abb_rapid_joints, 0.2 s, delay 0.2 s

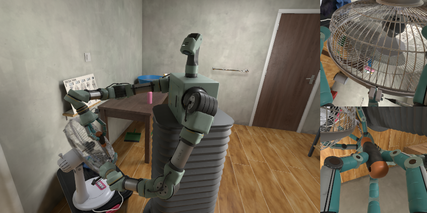R joints 79 7 -73 59 150 -139 -22, 504 -14 967, -44 11 -89, -55 75 37, 26, tips 0 -19 145, 19 12 146, -18 11 146. L joints 20 14 -43 70 -78 34 -52, 512 -64 744, 42 -88 -22, 76 21 62, 142, tips 0 89 142, 72 -42 144, -79 -47 140. Torso joints 393. Base. Camera 326 806 1443, -17 -92 -35, -99 16 4
T_ROB_R: MoveAbsJ [78.7,7.0,-72.8,59.1,150.2,-138.6,-21.5], vmax, fine, tool0;
T_ROB_R: g_MoveTo 26.0;
T_ROB_R: Set_thumb [0.0,-18.6,145.1];
T_ROB_R: Set_index [19.5,12.3,145.9];
T_ROB_R: Set_middle [-18.0,11.5,146.1];
T_ROB_L: MoveAbsJ [19.8,13.5,-43.1,70.1,-77.9,34.4,-52.3], vmax, fine, tool0;
T_ROB_L: g_MoveTo 142.1;
T_ROB_L: Set_thumb [0.0,89.2,142.2];
T_ROB_L: Set_index [72.0,-41.6,144.2];
T_ROB_L: Set_middle [-79.1,-47.4,140.3];
Set_torso [393.1];
Set_base [0.0,0.0,0.0];

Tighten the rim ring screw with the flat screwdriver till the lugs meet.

T_ROB_R: MoveAbsJ [78.4,7.4,-72.8,59.9,150.0,-138.3,-21.5], vmax, fine, tool0;
T_ROB_R: g_MoveTo 10.8;
T_ROB_R: Set_thumb [3.0,2.1,134.4];
T_ROB_R: Set_index [-24.4,-2.9,111.9];
T_ROB_R: Set_middle [24.1,-4.5,112.1];
T_ROB_L: MoveAbsJ [19.9,13.5,-43.2,70.0,-78.1,34.2,-52.1], vmax, fine, tool0;
T_ROB_L: Set_thumb [0.0,86.3,143.4];
T_ROB_L: Set_index [71.7,-41.5,144.4];
T_ROB_L: Set_middle [-72.3,-42.1,144.3];
Set_base [0.2,0.1,0.0];
